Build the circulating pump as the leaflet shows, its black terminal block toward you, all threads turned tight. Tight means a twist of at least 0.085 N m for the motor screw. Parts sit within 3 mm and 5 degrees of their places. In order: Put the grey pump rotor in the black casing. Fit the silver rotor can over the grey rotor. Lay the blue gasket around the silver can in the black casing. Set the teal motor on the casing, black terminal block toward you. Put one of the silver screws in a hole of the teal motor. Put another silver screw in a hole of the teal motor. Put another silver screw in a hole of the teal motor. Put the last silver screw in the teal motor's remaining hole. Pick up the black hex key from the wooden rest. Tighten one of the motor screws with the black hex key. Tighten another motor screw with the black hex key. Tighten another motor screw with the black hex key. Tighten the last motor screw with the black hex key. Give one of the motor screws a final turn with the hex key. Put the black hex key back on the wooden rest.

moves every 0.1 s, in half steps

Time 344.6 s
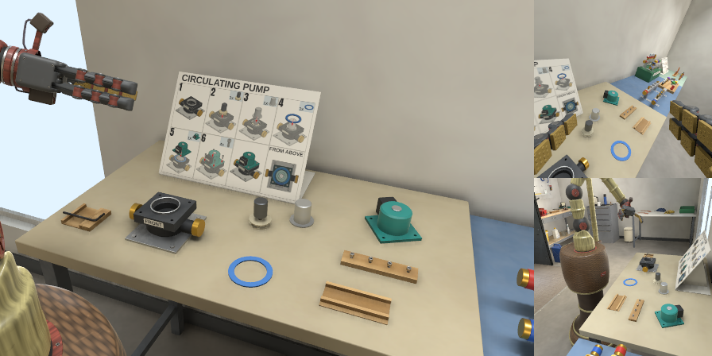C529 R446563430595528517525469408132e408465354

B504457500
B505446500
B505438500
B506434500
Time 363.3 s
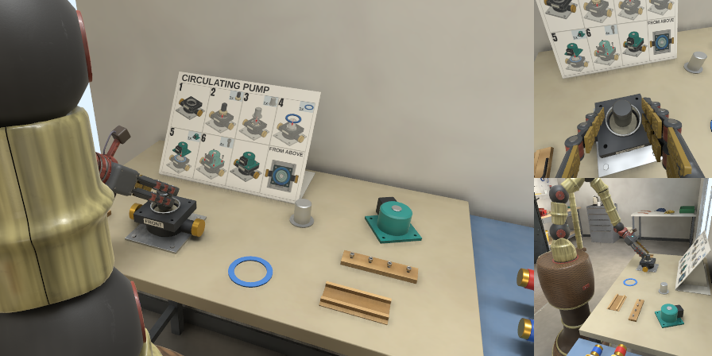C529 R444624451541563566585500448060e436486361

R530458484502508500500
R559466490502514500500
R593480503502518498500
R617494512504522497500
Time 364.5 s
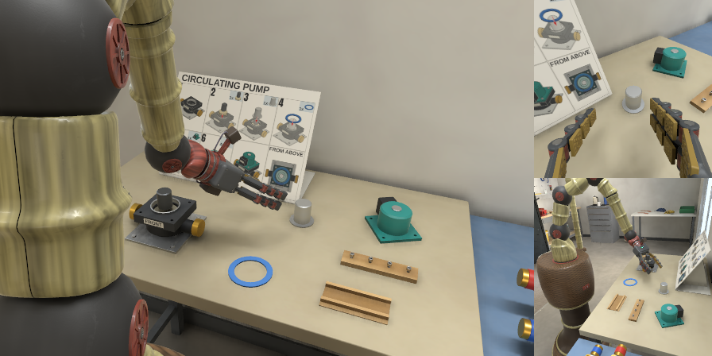C529 R503627459565558549560500420085e460494376

R570516513504514497500
R545510508502508498500
R521504503
hold
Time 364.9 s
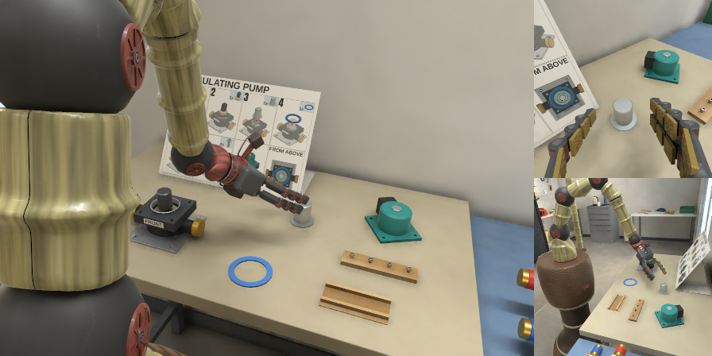C529 R517631462570556544553500415085e465499381

hold
R500496498
hold
R502500498500502500481
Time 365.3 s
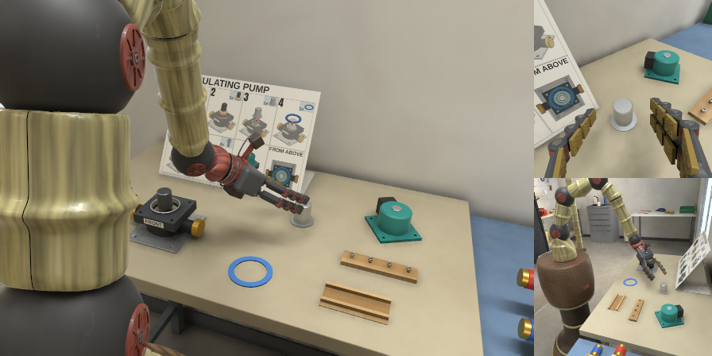C529 R517631462570556544553500415085e465499381

R504504499
R508510503
R515516506
R519522509
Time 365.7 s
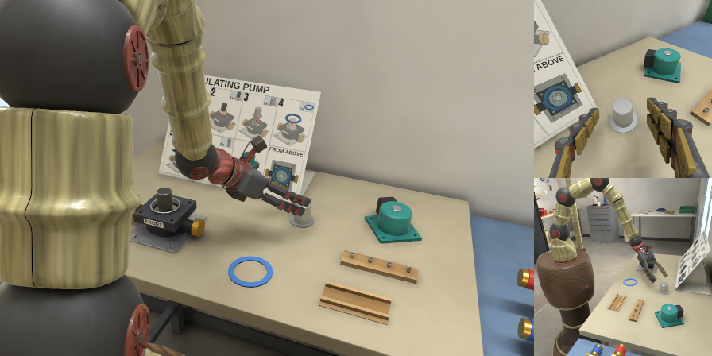C529 R519634463571556543552500415071e466501383

R522526513
R524528513
R524526513
R521520509
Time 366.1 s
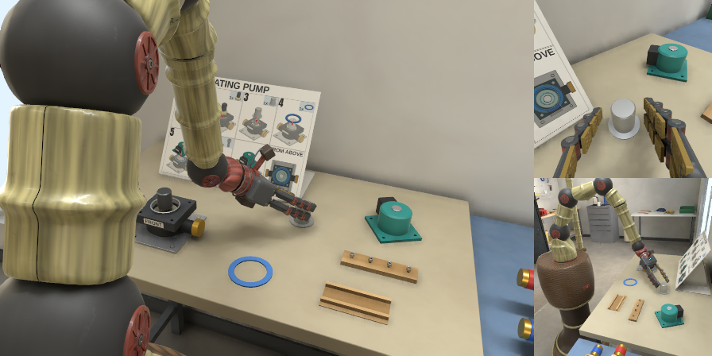C529 R523640466571556543552500415066e469507388

R517514506
R513508504
R506504503
hold
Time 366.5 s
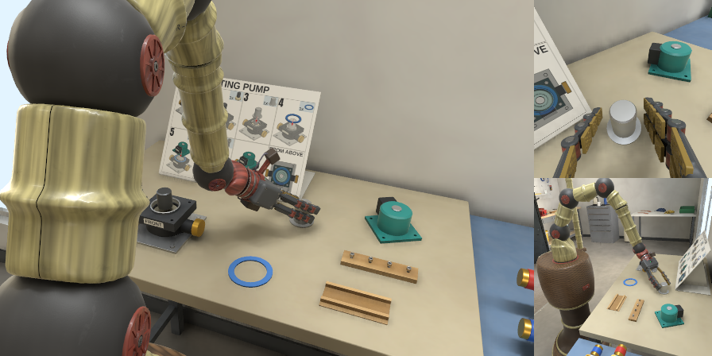C529 R526643468570556543553500415066e470509389

R502498498
hold
hold
hold
R500496498502500500460
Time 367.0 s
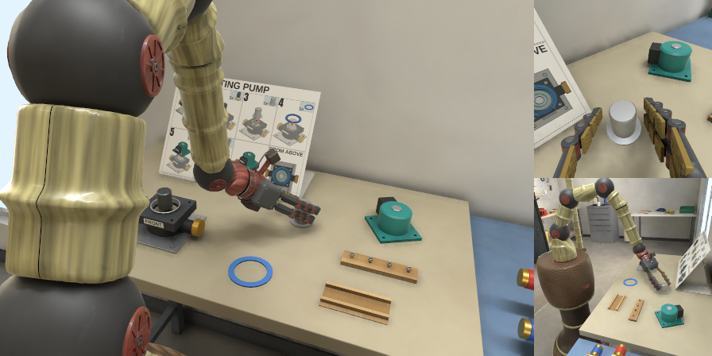C529 R526643468570556543553500415066e471510390

R499496496502500500460
R499496496500500500460
hold
hold
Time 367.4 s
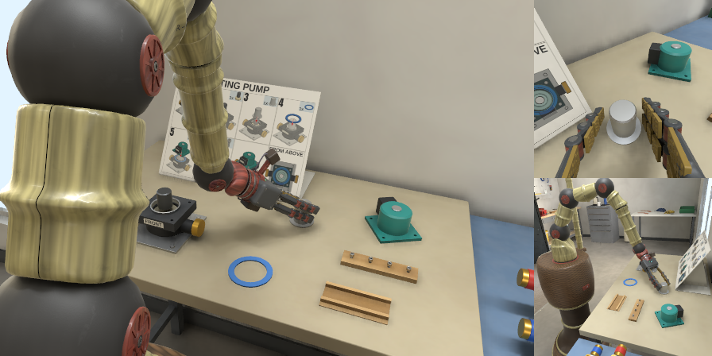C529 R526643468570556543553500415056e470510389

R500496498500500500460
R500496498502500500460
R502496498502500500460
R501496496500500500490
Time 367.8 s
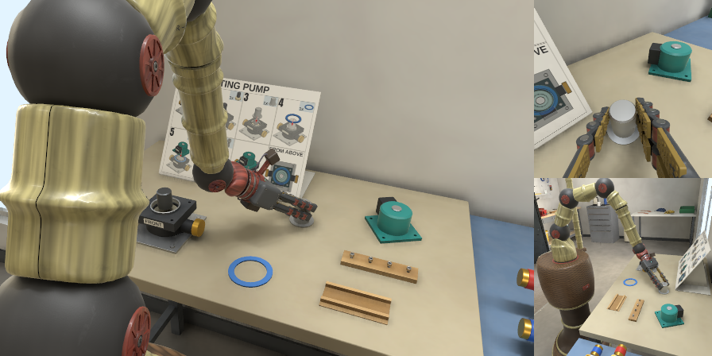C529 R526643468571556544553500415040e470510389

R502496498500500500490
R500496498500500500490
Re504500512
hold
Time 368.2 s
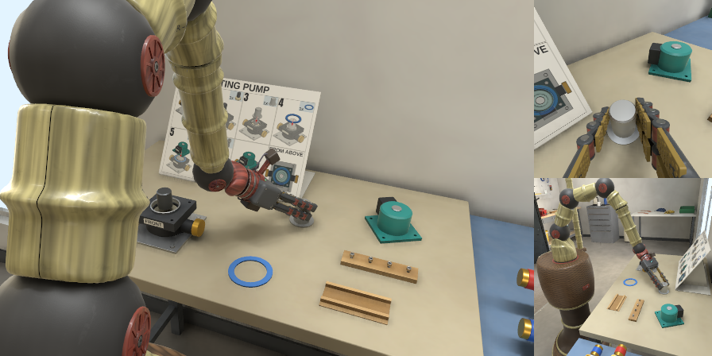C529 R526642468571556544553500415040e470510390

hold
hold
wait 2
R501490496
R501482496
